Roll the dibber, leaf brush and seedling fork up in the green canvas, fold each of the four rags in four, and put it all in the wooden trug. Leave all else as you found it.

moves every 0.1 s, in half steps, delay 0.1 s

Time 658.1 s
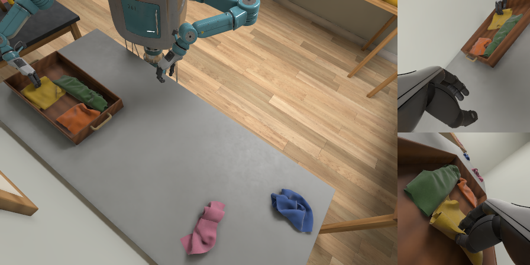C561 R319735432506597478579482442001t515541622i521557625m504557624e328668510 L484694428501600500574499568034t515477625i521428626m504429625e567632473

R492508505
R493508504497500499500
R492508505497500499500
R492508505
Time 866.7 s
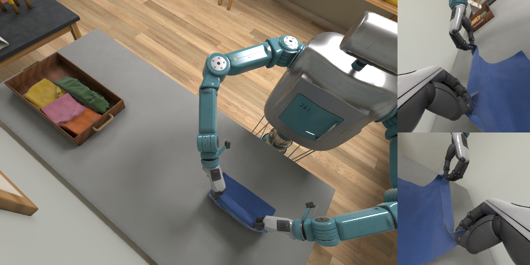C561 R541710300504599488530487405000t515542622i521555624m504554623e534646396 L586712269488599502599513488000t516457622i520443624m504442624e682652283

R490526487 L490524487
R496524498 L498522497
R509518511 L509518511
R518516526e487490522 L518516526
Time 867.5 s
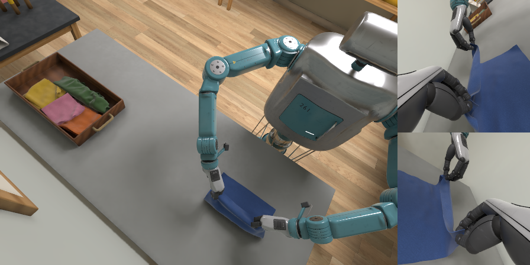C561 R544719303504599487530486406000t515542622i521555624m504554623e533650399 L588721272487599501598513488000t516457622i520443624m504442624e684655283

R519520528 L519522528
R519522528 L518522526e514496496
R521522527 L518520526e512494497
R518520526 L519518524e512496497
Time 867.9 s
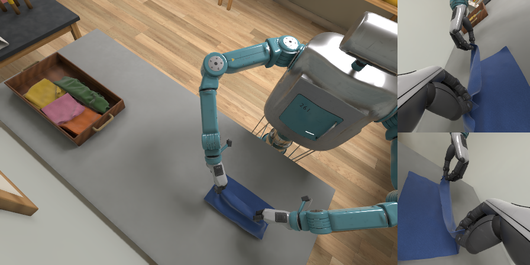C561 R548724310504599487530486406000t515542622i521555624m504554623e532649403 L592725278487599501598513488000t516457622i520443624m504442624e688655282

R518518526 L517516525501502502500e515498498
R518518526499500498500 L518516526
R517516525 L517514525501500502500
R517516525e497504514 L516514523
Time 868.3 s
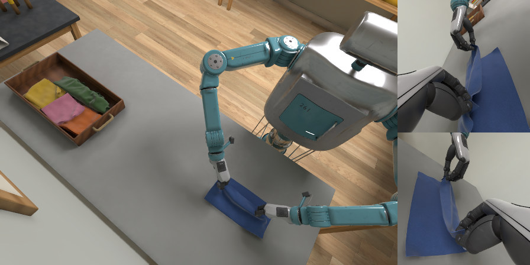C561 R552727315505599486530485406000t515542622i521555624m504554623e531648405 L596728284486599502598514488000t516457622i520443624m504442624e691654282

R516516523498500501500e496514521 L515514521
R516516523e498524527 L515514521
R514514519 L514514519501500502500
R514516519499500498500 L513516518
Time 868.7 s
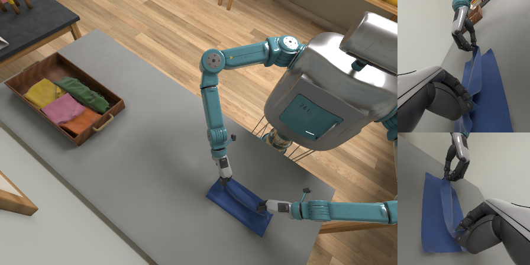C561 R555731320505599485530485406000t515542622i521555624m504554623e530650409 L599731288485599502598515488000t516457622i520443624m504442624e693654281

R511518519 L511516514501500502500
R509516515497500499500 L508514514
R508514514 L508514514499500503500
R510512513 L509514511
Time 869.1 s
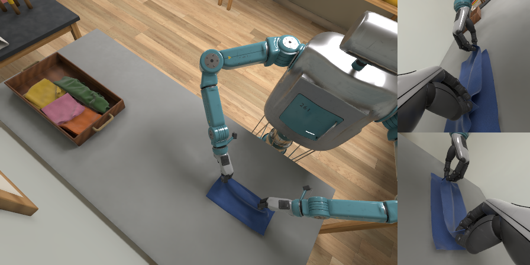C561 R557734323505599484529483406000t515542622i521555624m504554623e530654413 L601734291484599503598516488000t516457622i520443624m504442624e695656282

R505508509 L506510506
hold
hold
hold
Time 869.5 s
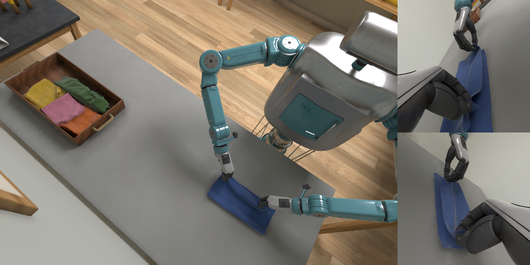C561 R558736325505599484529483406000t515542622i521555624m504554623e530656415 L602736293483599502598517488000t516457622i520443624m504442624e697659282

hold
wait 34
R501504502497500499500 L501504502500502500500
R504510502 L503508501500504500500
R502514503495500499500 L504512502500506500500e486488497
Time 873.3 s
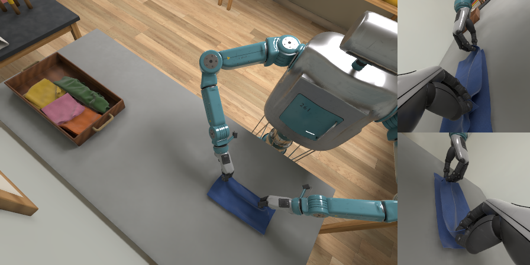C561 R559736325506598483529482406000t515542622i521555624m504554623e530657415 L603737293483599502598517487000t516457622i520443624m504442624e697659282

R502516503495502499500 L504514502500506500500e485486498
R502518503495502499500 L504516502500506500500e486492499
R502518503495502499500 L504516502500506500500e491500501
R501516502495500499500 L503514501501506502500e497508502
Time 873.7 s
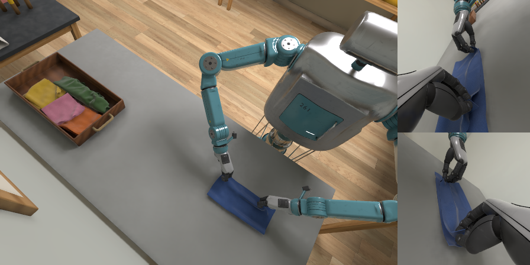C561 R559740326506598479528478407000t515542622i521555624m504554623e531661417 L603740294483599503597517483000t516457622i520443624m504442624e694657282

R501512502495500499500 L501510502e502512503
R501506502 L500506500498502501500
hold
hold
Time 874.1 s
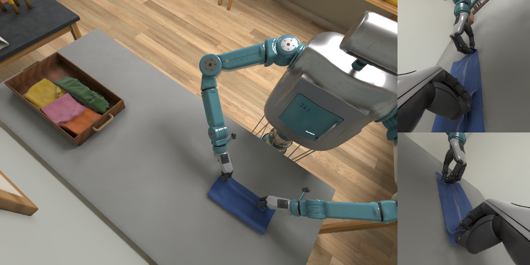C561 R559742326507597476528475407000t515542622i521555624m504554623e532664418 L604742294483598503597518481000t516457622i520443624m504442624e694658282

hold
hold
R499498505t502506499i499494498m500500501 L506498499502500499500t501494498i500505499m500501500
R495496510t501500500i499498499m500503501 L511496498t500501500i500501500m500499500
R494492513t501488502i500509501m500511502 L515494498t499513502i501492501m500492501
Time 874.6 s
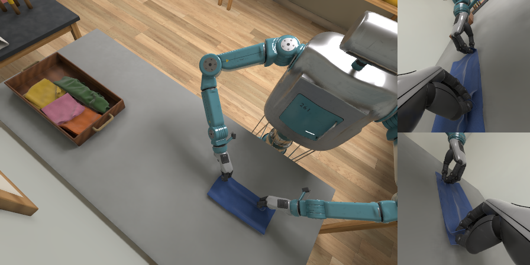C561 R559742326507597476528475407000t515542622i521555625m504554623e532664419 L604742294483598503597517481000t516457622i520443624m504442624e694658282

R495490515t501479502i500516500m500517501 L515492498t499521502i501485501m500486501
R497486514t500480502i500518501m500515501 L515488498t500520502i501485501
R497484511t500488501i500511500 L512484497t500512501
R498482508i500504500 L508480498i500497500
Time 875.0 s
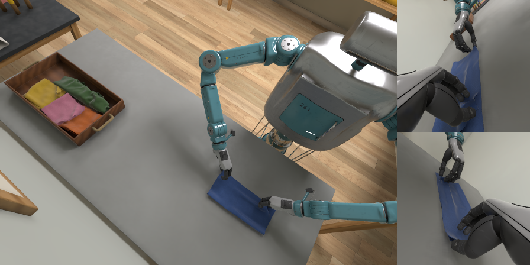C561 R558739329507597476528475407029t515525624i521569625m504569625e531661422 L607740293483598504597517481029t515474624i521431625m504430625e697657282

R499480505t500499500 L506478499t500501500
R499480503i500499500 L503478501
R501484502 L501482502
L500490500
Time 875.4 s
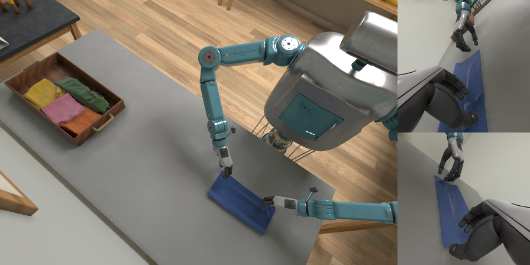C561 R558735330507597476528475407037t515521624i521573625m504572625e530659424 L608736293483598504597517481036t515479624i521428625m504428625e700654281

L500496500
R500500500
hold
hold
L492502502501504502500
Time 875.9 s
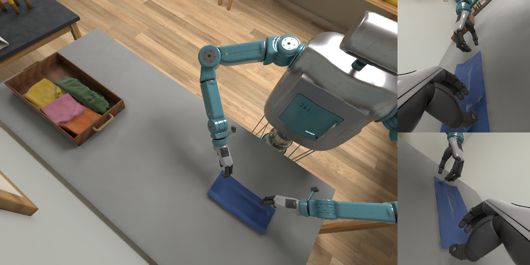C561 R558734331507597476528475407036t515521624i521572625m504572625e530658424 L608734293483598504597517481036t515479624i521428625m504428625e700653281

L484506508501506502500
L477510512500508504500
L476512510500508504500
L484514508500506504500
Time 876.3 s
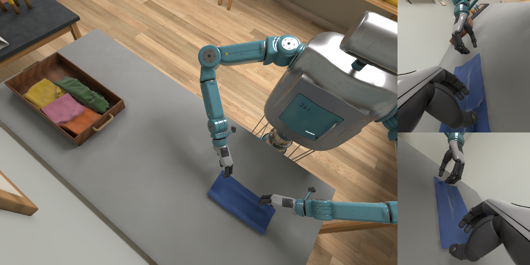C561 R558734331507597476528475407036t515521624i521572625m504572625e530658424 L605736295481598505595519477036t515479624i521428625m504428625e698656281

L489516505499504503500
L493518504
L495518503
L497518499
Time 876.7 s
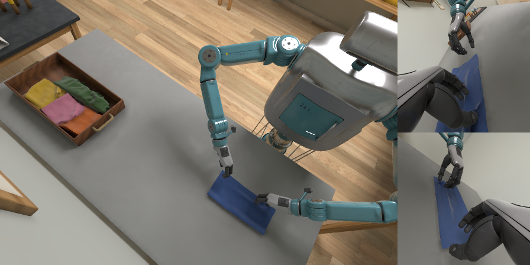C561 R558734331507597476528475407036t515521624i521572625m504572625e530658424 L602739296480598506594521474036t515479624i521428625m504428625e697662283

L500516500
hold
hold
hold
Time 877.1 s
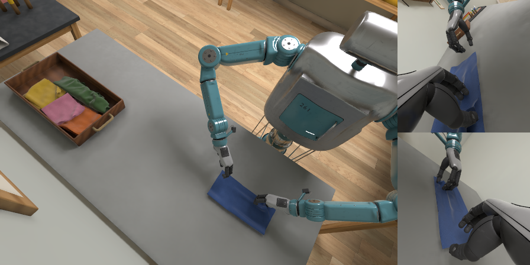C561 R558734331507597476528475407036t515521624i521572625m504572625e530658424 L602741296480598505594521474036t515479624i521428625m504428625e696664284

L498502501
hold
L498504501
hold
L500504500
hold
L502504499
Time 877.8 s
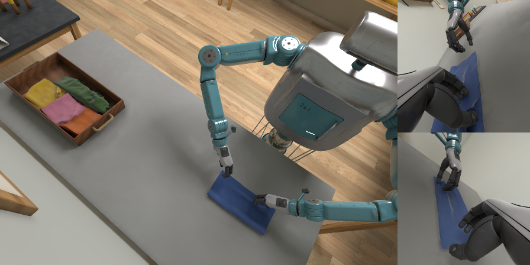C561 R558734331507597476528475407036t515521624i521572625m504572625e530658424 L602742296480598505594521474036t515479624i521428625m504428625e696665284

L504502500
L508502498
L511504495
L515504493
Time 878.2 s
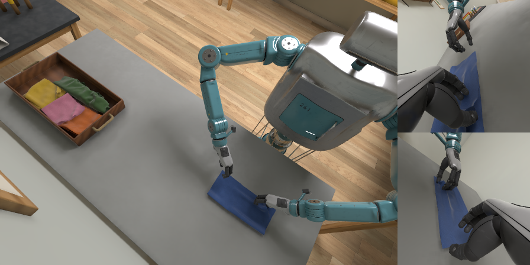C561 R558734331507597476528475407036t515521624i521572625m504572625e530658424 L603742295480598505594521474035t515477624i521428625m504428625e697665284

L516504492t499502501
L518504491t499503501
L518506491t499504501
L520506490t500505501
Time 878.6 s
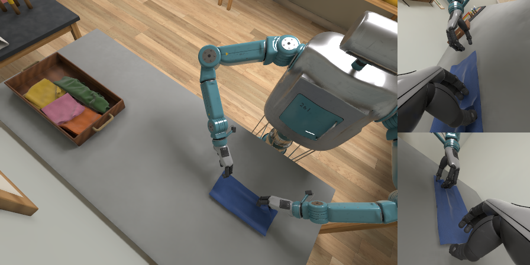C561 R558734331507597476528475407036t515521624i521572625m504572625e530658424 L606742294480598505594521474033t515476624i521428625m504428625e700665284

R500500500 L521506492t500506501
L519508493t500507501
L518508491t500508501
L515508493
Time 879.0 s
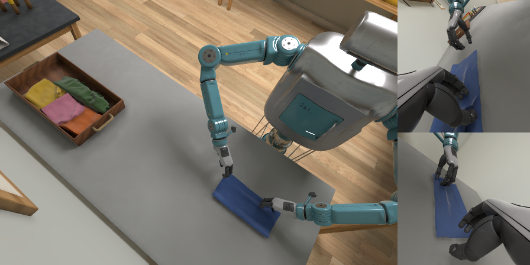C561 R558734331507597476528475407036t515521624i521572625m504572625e530658424 L609742292480598505594521474033t515475624i521428625m504428625e703666284

Lt500509501
hold
Lt500510501
Lt500510500
L504506500t500511500
L504504500
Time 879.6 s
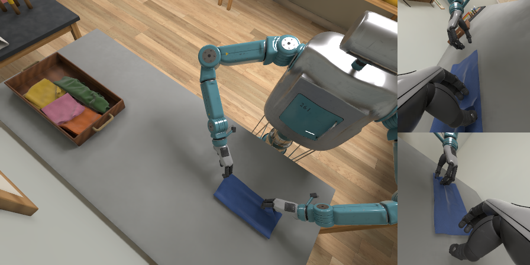C561 R558734331507597476528475407036t515521624i521572625m504572625e530658424 L610742291480598505594521474034t515477624i521428625m504428625e705666284

L507498500
L509490499t501500501i500501500m500501500
L511482498t501490499i499505499m500503499
L513472499502498499500t501482498i499508499m500505499
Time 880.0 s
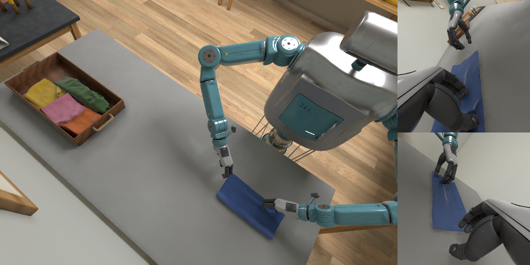C561 R558734331507597476528475407036t515521624i521572625m504572625e530658424 L612741291480598505594520474041t515484624i521428625m504428625e706665284

L520466497501492497500t501483497i499509499m500505499
L529462498499488494500t500504501i500496501m500497501
L537460499498484492500m500496501e522432486
L538460500500486493500e531446493
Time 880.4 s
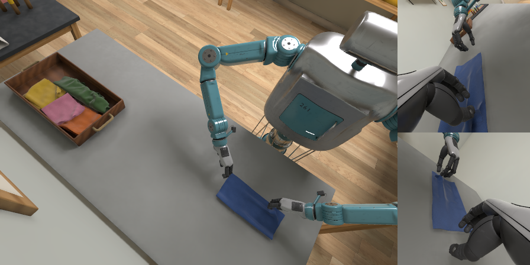C561 R558734331507597476528475407036t515521624i521572625m504572625e530658424 L616735291482598504596518479019t516468623i520435624m504432625e710658282

L536466501501488495500e535468500
L523480500500492496500
hold
L501500502
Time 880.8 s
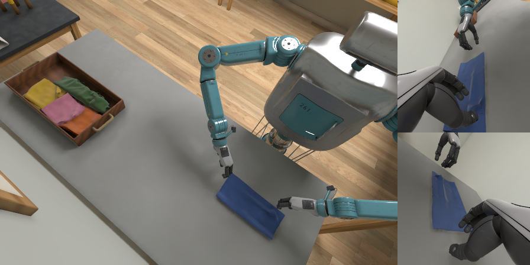C561 R558734331507597476528475407036t515521624i521572625m504572625e530658424 L623728291486599502598515487035t515479625i521428626m504428625e716650282

hold
hold
R520500487503494501500 L493504500501502502500
R538500474503488501500 L486510497501504502500
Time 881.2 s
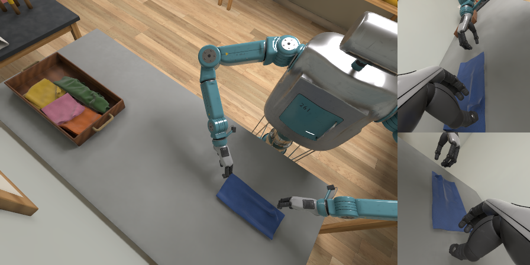C561 R558734331507597477528476407036t515521624i521572625m504572625e530658424 L623728291486599502598514487036t515479625i521428626m504428625e716650282

R553502463501484502500 L482514497501506502500
R557502463500482500500 L480516498501508502500
R561504462502478499500 L480518498500508504500
R563504461503474501500e514458400 L480518498500508504500
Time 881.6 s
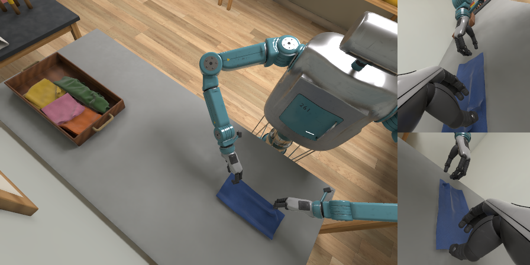C561 R569735324510597479539477411036t515521624i521572625m504572625e531658414 L619731291485599504597516483036t515479625i521428626m504428625e712651281

R557506463503474501500e527424376 L482518497500508504500
R542506469501474502500 L483520499500510504500
R524508481501476502500 L486522499500510504500
R513508490502478503500e542458427 L487520501500508504500
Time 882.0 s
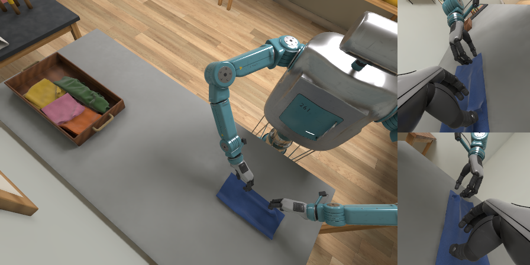C561 R580736317512598482556478420036t515521624i521572625m504572625e536645390 L615735290482598505595519476036t515479625i521428626m504428625e709657282

R506512499503486501500e518494472 L490518504
R501514502e502514496 L491518505
R501518502e500518500 L493516504501500502500
R500516500e500518500 L497516502
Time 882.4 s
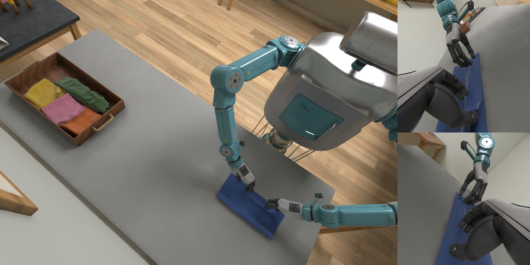C561 R581739316514598484562479425036t515521624i521572625m504572625e542640381 L613739291480598506594520474036t515479625i521428626m504428625e707662283

R500514500e498518504 L498514501
R500512500e497516507 L496510500
R500508500e497510507 L497506499
L500502500
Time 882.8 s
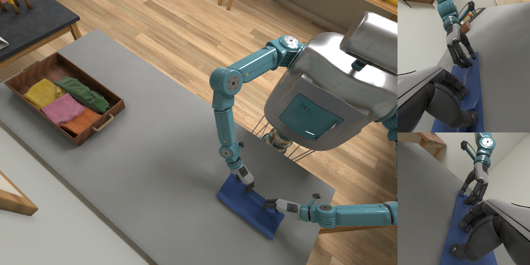C561 R581741316513598484562479424036t515521624i521572625m504572625e542644382 L612741291480598506594521474036t515479625i521428626m504428625e707665284

R500502500
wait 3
R500502500 L500502500
hold
L497504499
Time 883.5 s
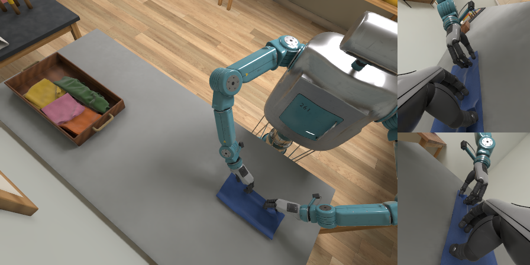C561 R581741316513598484562479424036t515521624i521572625m504572625e541644382 L612741291480598506594521474036t515479625i521428626m504428625e707665284

hold
R500504500 L500504500
Rt499500500 L500504500499500498500
R500502500
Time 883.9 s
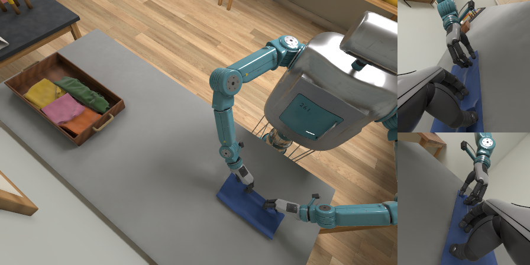C561 R581741316513598484562479424036t515521624i521572625m504572625e541644382 L612742291480598506594521474035t515479624i521428626m504428625e706666284

hold
hold
hold
R499502498500498500500 L500502500t499501500
L502502499498500501500
